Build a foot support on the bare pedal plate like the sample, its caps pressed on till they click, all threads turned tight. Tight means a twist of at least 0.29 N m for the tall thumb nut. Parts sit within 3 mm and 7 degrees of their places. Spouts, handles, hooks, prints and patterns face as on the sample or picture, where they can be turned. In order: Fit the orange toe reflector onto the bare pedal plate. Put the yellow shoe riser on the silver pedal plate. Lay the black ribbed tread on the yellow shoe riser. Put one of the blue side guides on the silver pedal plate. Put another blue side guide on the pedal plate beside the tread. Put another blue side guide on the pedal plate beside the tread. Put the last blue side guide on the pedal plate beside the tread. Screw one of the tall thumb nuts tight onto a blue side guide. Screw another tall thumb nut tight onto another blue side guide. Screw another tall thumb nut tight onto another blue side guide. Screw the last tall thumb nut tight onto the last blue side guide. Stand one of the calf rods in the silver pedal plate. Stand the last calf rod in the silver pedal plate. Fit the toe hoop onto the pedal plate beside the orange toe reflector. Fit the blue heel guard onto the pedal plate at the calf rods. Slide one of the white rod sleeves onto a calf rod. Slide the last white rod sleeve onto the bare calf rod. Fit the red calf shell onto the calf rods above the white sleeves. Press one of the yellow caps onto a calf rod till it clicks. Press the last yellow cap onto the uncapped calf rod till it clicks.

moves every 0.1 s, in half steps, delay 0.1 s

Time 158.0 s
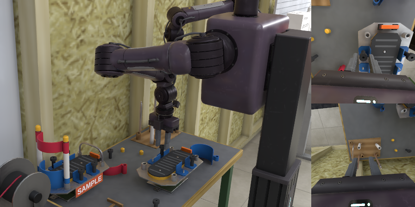C520 R523621657500600500445500416031e598533665 L514664583500600500585500447031e472567533

L503500501501384502500e493496488
L502500499500384500500e494506485
L504500500500392500469
L504502500500432500500
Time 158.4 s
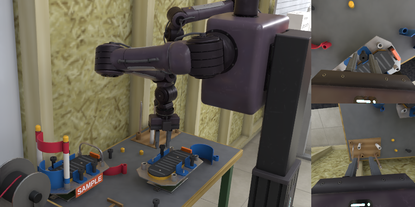C520 R523621657500600500445500416031e598533665 L514663584500600500595500532031e472567533

L503502501500476500500
hold
hold
hold
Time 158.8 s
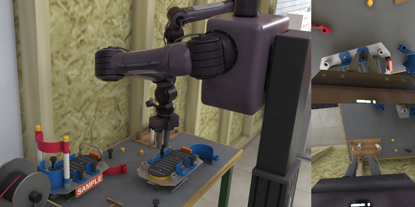C520 R523621657500600500445500416031e598533665 L514664584500600500581500559022e472569532

L503500501498548501500e494482496
L503500501498598501500
L503500501500616500500e494464502
L503500501500618500500
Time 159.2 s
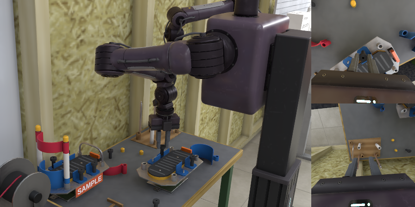C520 R523621657500600500445500416031e598533665 L514664583500600500599500516022e472566533

L503500501500616500500
L503500501500616500500e501464508
L503500501500616500500
L503500501500616500500
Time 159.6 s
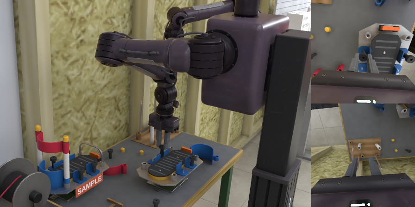C520 R523621657500600500445500416031e598533665 L514664583500600500574500433022e473559537

L504500500500616500500e503464507
L504500500500618500500
L504500500500618500500e508462509
L504500500500616500500
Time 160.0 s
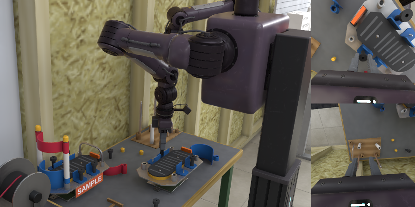C520 R523621657500600500445500416031e597532665 L514664583500600500495500400022e475551541

L504500500500616500500e514462512
L504500500500618500500e506476504
L504500500500616500500e495496493
L504500500500616500500e495498493
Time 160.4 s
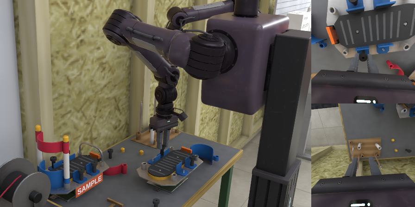C520 R523621657500600500445500416031e598533665 L514664583500600500419500441022e479543545

L504500500500616500500
L504500500500616500500
L504500500500616500500e501484497
L504500500500618500500e492498491
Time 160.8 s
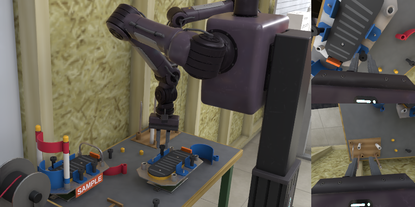C520 R523621657500600500445500416031e598533665 L514664583500600500406500535022e482539547

L504500500500618500500e495498493
L504500500500616500500e495498493
L504500500500616500500e488502488
L504500500500616500500e492502491
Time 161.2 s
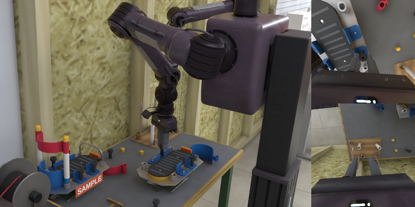C520 R523621657500600500445500416031e598533665 L514664583500600500458500591022e483538548

L504500500500616500500e492498491
L504500500500608500500
L504500500500568500500
L504500500500524500500
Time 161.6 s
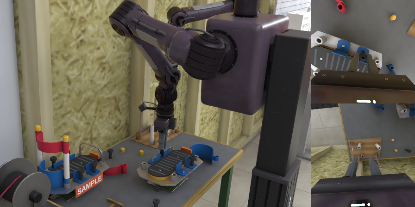C520 R523621657500600500445500416031e598533665 L514664583500600500537500593022e484537549

hold
hold
L504500500500500500510
L504500500500500500509
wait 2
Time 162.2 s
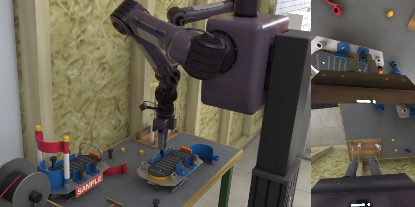C520 R523621657500600500445500416031e598533665 L514664583500600500541500591022e485536549

hold
hold
L501502502498472501500
L501502502498426501500
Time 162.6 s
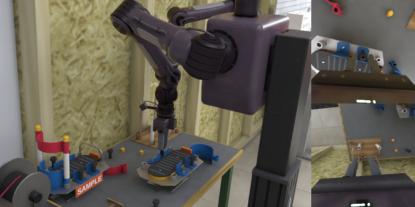C520 R523621657500600500445500416031e598533665 L514664583500600500541500591031e485536549

L503502501500396500500
L502502499500384500500
L504502498500382500500
L504502500501384502500
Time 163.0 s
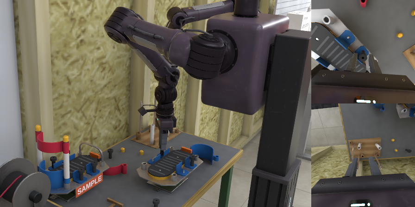C520 R523621657500600500445500416031e598533665 L514664584500600500473500596031e479543545

L504502500500384500500
L504500500500384500500
L502500499498384501500
L502502499498384501500
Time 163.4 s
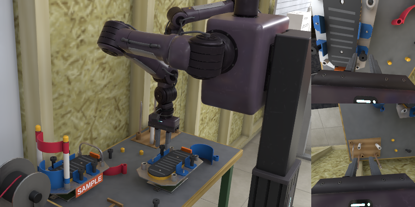C520 R523621657500600500445500416031e598533665 L514664584500600500408500540031e475552540

L503502501500384500500e487534475
L503502501501384502500
L504502500499384503500
L504502500498384501500
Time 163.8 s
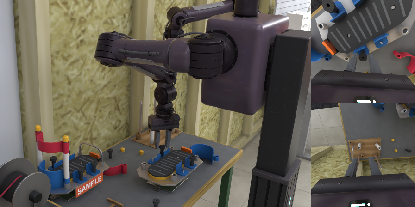C520 R523621657500600500445500416031e598533665 L514664584500600500417500444031e473562535

L504500500500384500500
L503500501500384500500e491526473
L503502501500384500500e494504485
L504502500501384502500e494494492
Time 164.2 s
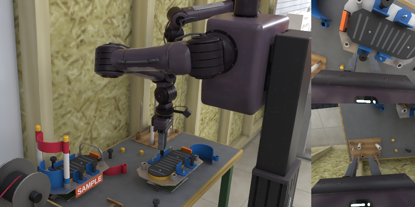C520 R523621657500600500445500416031e598533665 L514664584500600500479500402031e472567533

L504500500498384501500e494496492
L504500500498382501500e493500488
L503500501500382500500e494502487
L504502500500384500500e494506485
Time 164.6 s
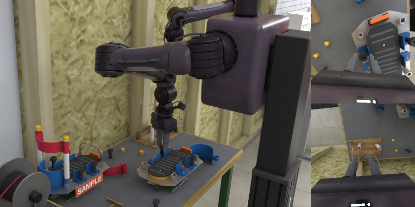C520 R523621657500600500445500416031e598533665 L514664584500600500563500422031e472567533

L502502499500384500500e492498486
L504502498500384500500e493494490
L504500500498384501500e493498488
L504500500498384501500
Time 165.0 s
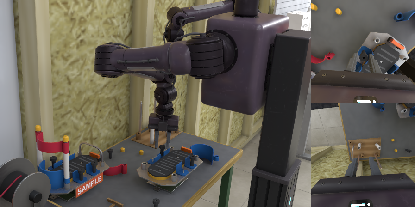C520 R523621657500600500445500416031e598533665 L514664583500600500600500499031e472566533

L504502500500410500469
L503502501500456500500
hold
hold
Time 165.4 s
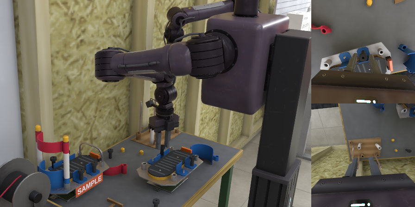C520 R523621657500600500445500416031e598533665 L514664584500600500581500559031e472570532

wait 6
L504502498
hold
hold
L506502498500548500500e494482496
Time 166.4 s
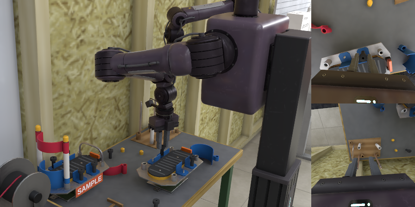C520 R523621657500600500445500416031e598533665 L514664584500600500581500559022e472570532

L506502498500598500500
L506502498500616500500
L504502498500618500500e494466502
L504502498500618500500
